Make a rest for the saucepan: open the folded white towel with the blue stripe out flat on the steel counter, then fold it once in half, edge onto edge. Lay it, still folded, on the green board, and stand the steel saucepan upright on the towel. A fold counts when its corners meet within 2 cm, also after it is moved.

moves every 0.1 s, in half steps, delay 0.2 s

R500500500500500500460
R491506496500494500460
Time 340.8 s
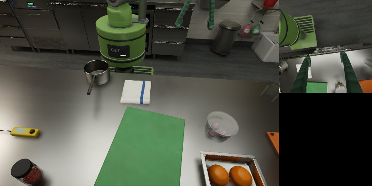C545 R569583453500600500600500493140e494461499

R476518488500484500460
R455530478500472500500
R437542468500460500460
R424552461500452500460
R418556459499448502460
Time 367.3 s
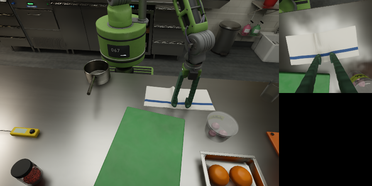C545 R553648379500600499600500493038e514502442

R499504502500500500490
R500504500500500500490
R500504500500500500490
R500504500501500498492
R499504502501500498493
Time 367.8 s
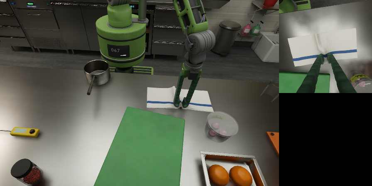C545 R553648380500600500600500493013e514503442

R500504500500500500495
hold
hold
R499504502
R499504502500500500490
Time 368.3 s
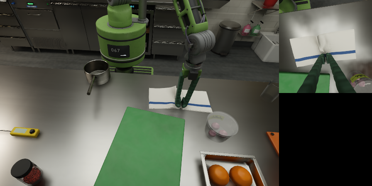C545 R553648380500600500600500493003e514503442

hold
hold
hold
R500492507
R501478513
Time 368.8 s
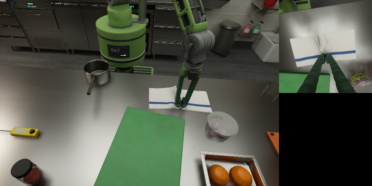C545 R552648380500600500600500493003e514502442

R502466518
R501462523
R502464518
R501470516
R501482508
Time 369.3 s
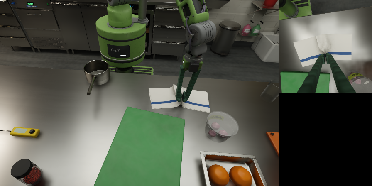C545 R553641384500600499600500493003e512497446

hold
hold
hold
hold
R499512492
R498526482
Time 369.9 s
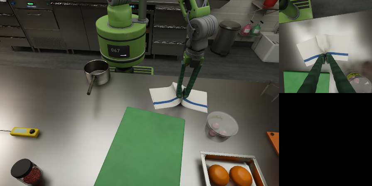C545 R553637385500600500600500493003e512494448

R499534477
R499532477
R498528479
R498524482
R499520484
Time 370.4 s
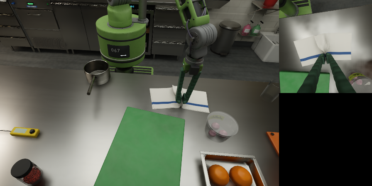C545 R553644381500600500600500493003e513500444

R500514490500500500540
R499508494500500500540
R500506497500500500540
R500506500500500500540
R500506500500500500540
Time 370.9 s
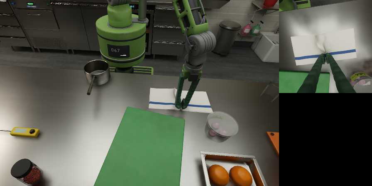C545 R552648377500600500600500493003e513504441

R500504500500500500540
R499504502500500500540
R499506502500500500540
R500504503500500500540
R500504503500500500534
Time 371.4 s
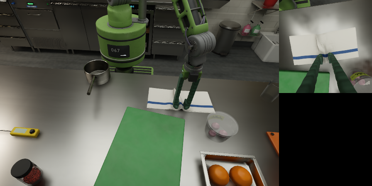C545 R552648377500600500600500493029e513504441

hold
hold
R500504500
hold
hold
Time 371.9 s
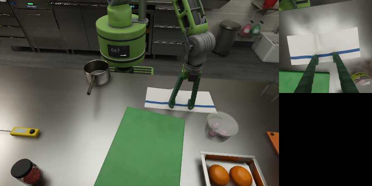C545 R552648377500600500600500493072e513504441

hold
R500480500
R500460500500496500490
R500458500500478500480
R501470498500456500500
R504480498500442500500
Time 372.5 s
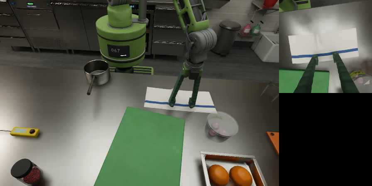C545 R552644377500600500600500494072e513501442

R504486498502436501500
R502488497500434500500
R502490497500434500500
R501488498500434500500
R503488500500434500500
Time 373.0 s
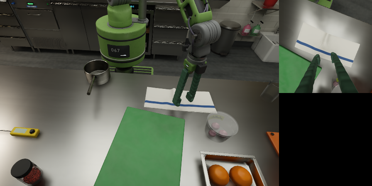C545 R553638377500600500589500546052e512499443

R503488500500434500500
R502488497500434500500
R502488497500436500500
R501490498500440500500
R503492500500452500500
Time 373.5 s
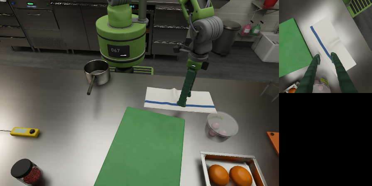C545 R554635376500600500545500590052e511498444

R503494500500466500500
R500498500499482502500
hold
hold
hold
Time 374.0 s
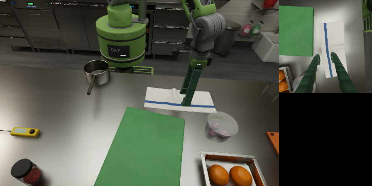C545 R554633376500600500507500600052e511497445

R502518497501500498500
R503534492503500500500
R504546491
R503548492
R501546498501500498500
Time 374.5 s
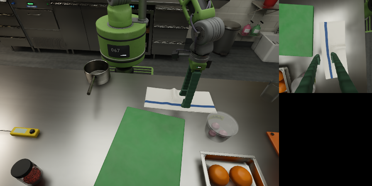C545 R554637375500600501507499600052e512500443

R500540500
R500526497
R500514500
hold
hold
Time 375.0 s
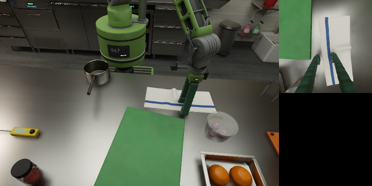C545 R555648374500600502507498600052e514507439

R500502500500500500460
R500502500500500500460
R500502500500500500460
hold
hold
R500502500499502502460
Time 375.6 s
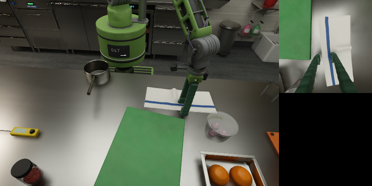C545 R555649374500600502507498600050e514508438

R500502500499500502461
hold
R498504499498500499500
hold
hold
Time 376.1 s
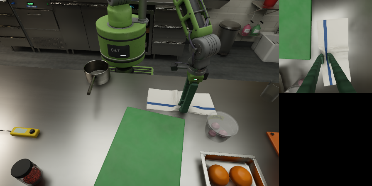C545 R555648375500600502507498600010e515508439

hold
hold
hold
R501504498500500500540
R501504498500500500540
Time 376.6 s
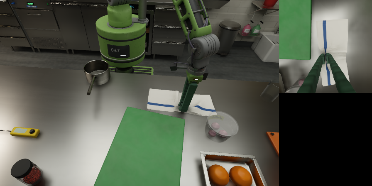C545 R555648375500600502507498600002e514507439

R500504500500500500540
R500504500500500500540
R499504502500500500540
R500504500500500500540
R500504500500500500535
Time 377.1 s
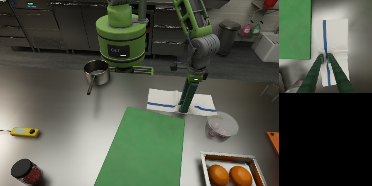C545 R555648374500600502507498600020e514507439

hold
hold
hold
R500502500
R500496500
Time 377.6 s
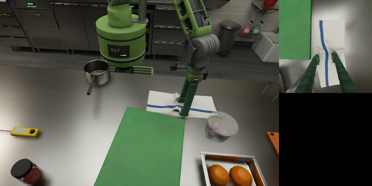C545 R555648374500600501507499600059e514507439

R500492500
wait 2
R500500500
hold
R498498499
R492500501497500500500
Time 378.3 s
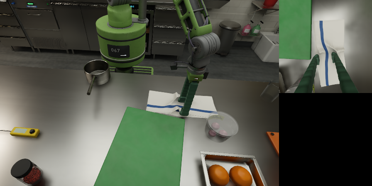C545 R555647374500600502507498600059e514507439

R486500502494500501500
R489504502
R496508502497500500460
R499506504500500500460
R501500513500500500460
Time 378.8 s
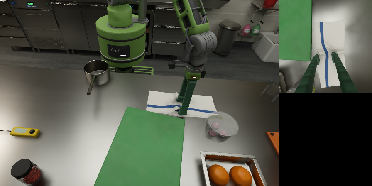C545 R552647375500600499507501600059e513505440

R500500517
R503500517
R503500517502500501460
R500502517502500501490
R500502517500500500490
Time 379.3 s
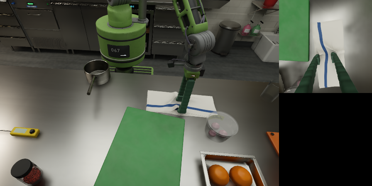C545 R553648378500600498507502600051e514503442

R500502514500500500490
R500502507500500500490
R500502503500500500490
R500502500500500500490
R500502500500500500490
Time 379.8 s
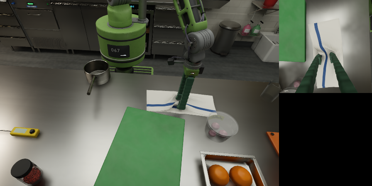C545 R553648382500600499507501600040e514501443

R500502500500500500490
R500502500500500500490
R500502500500500500490
R500502500500500500490
R501502498500500500490
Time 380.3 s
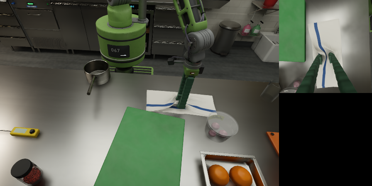C545 R553648382500600499507501600030e514501443

R501502498500500500490
R500502497500500500492
R498500499500500500495
R500500500498500499495
hold
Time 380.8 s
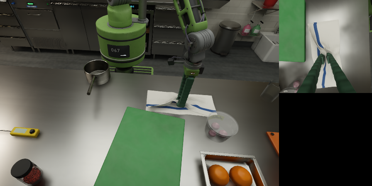C545 R553648382500600499507501600009e514501443

hold
hold
hold
R500502500
hold
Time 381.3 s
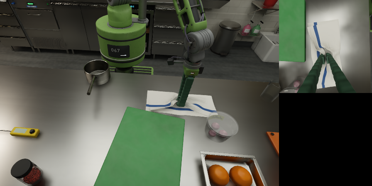C545 R553648382500600499507501600002e514501443

hold
hold
hold
R500484507
R501466516502500501500
R503452524
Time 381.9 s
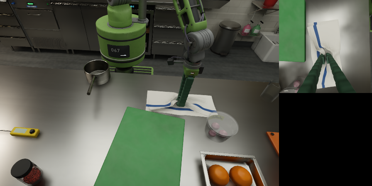C545 R553648382500600499507501600002e514501443

R504450530
R502456546497500500500
R503464561494500501500
R505476569492500501500
R507488573489500502500
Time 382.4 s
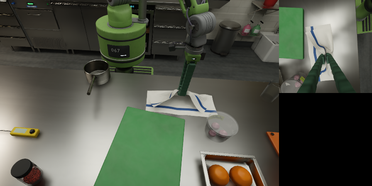C545 R553636391500600497507503600002e512491451

R505498572490500500500
R503506568492500501500
R503518561492500501500
R505526555493500500500
R504528554494500501500
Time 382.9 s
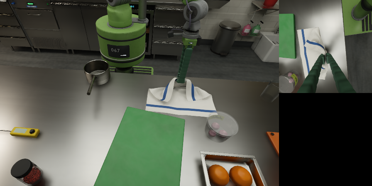C545 R555635411499599487507513599002e512480466

R502530553494500501500
R504528547494500501500
R502522538496500499500
R502512521
R500504507500500500500
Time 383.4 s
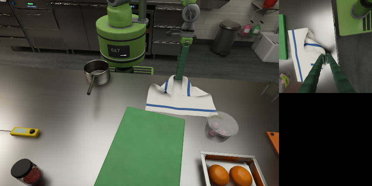C545 R556642425499598480507520598002e518479473

hold
hold
hold
R501500498500500500530
hold
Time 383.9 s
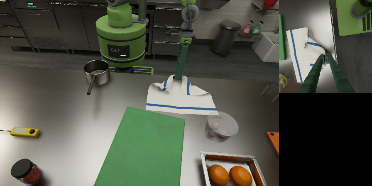C545 R556643427499598479507521598002e519479474

R500500500
hold
hold
hold
hold
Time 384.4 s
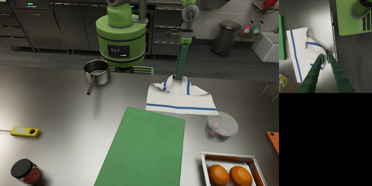C545 R556643427499598479507521598017e519479474

hold
R500498500
R500484503
R500464507500502500540
R499444504501506498540
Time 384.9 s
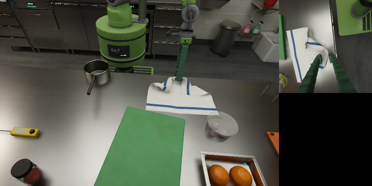C545 R556643427499598479507521598033e519479474

R499432494503512500540
R500446473510530497540
R499470453516550494540
R498486437517558493540
R497490432516560494540
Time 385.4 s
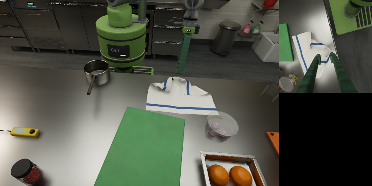C545 R556628424498599484524516596048e511473479

R497494432515560493540
R499502428512560494540
R498508427508562496540
R496512426501562498540
R497518424498562499500
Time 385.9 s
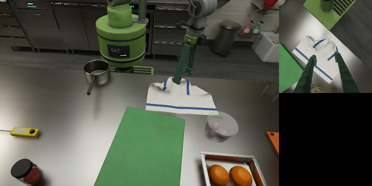C545 R555627404500600500574500568093e510480463

R497522424497562500500
R496524426497560500500
R498522430497558500500
R498518444497548500500
R499514460498534499500
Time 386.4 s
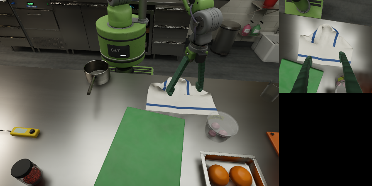C545 R554632384500600501599500515128e511492450

R499506477498518499500
hold
hold
hold
hold
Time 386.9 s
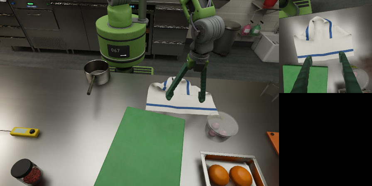C545 R554635376500600501600500493128e512498444

R497518493
R496536485
R495548487
R497550493
R500546497
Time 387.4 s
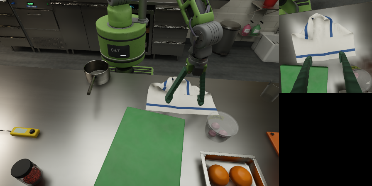C545 R553640375500600501600500493128e512501442

R500540500
R500528500
R500516500
hold
R500506503
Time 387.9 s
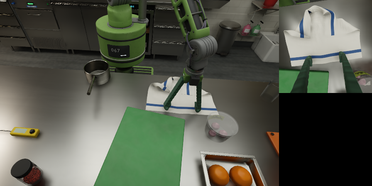C545 R553650374500600500600500493128e514507438

R503506520
R508506540
R513506561
R516506570
R516506575
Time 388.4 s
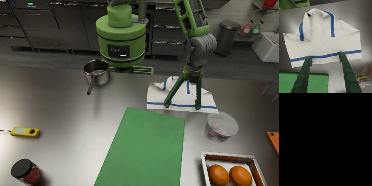C545 R554650379500600500600500493128e515505440

R516506578
R516506578
R516506575
R516506575
R516506575
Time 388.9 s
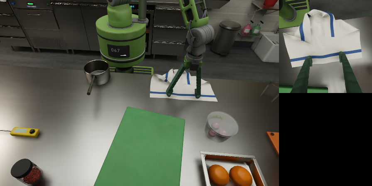C545 R559650399500600499600500493128e518497450

R516506575
R515506576
R515506576
R516506575
R514506564
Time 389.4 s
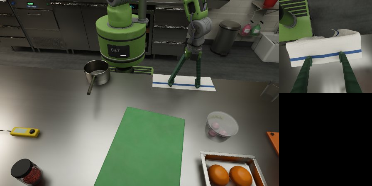C545 R564650419500600499600500493128e522491459

R510506551
R504506530
R499506512
hold
hold
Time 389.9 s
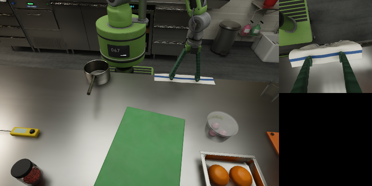C545 R567650431500600499600500493128e525488467

hold
hold
hold
hold
R499506484
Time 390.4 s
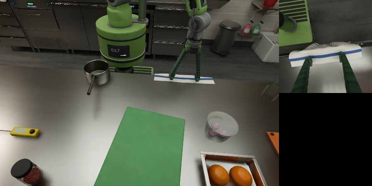C545 R567650431500600500600500493128e525488467

R498506462
R497506439
R496506426
R497506422
R495506421
